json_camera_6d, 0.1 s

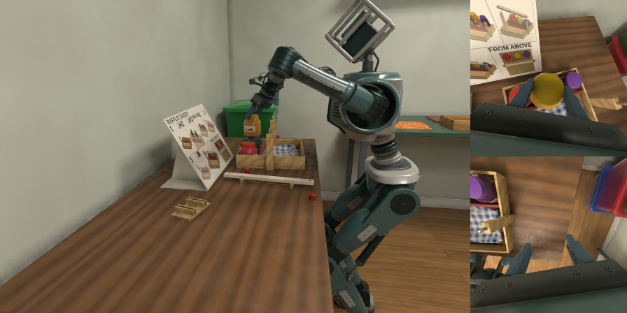R 222 -304 1693, 2 96 29, -12 -29 95, 68. L 80 -190 1395, -45 67 59, 61 -25 75, 57. Base. Camera 1248, -3 -95 -30
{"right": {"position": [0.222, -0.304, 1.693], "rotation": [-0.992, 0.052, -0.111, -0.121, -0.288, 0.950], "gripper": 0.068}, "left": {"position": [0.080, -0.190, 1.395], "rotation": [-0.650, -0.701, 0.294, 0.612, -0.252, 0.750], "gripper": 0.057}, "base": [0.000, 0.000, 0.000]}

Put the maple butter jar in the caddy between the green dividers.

{"right": {"position": [0.222, -0.305, 1.692], "rotation": [-0.992, 0.051, -0.112, -0.122, -0.288, 0.950], "gripper": 0.068}, "left": {"position": [0.078, -0.174, 1.416], "rotation": [-0.634, -0.710, 0.306, 0.630, -0.246, 0.737], "gripper": 0.047}, "base": [0.000, 0.000, 0.000]}
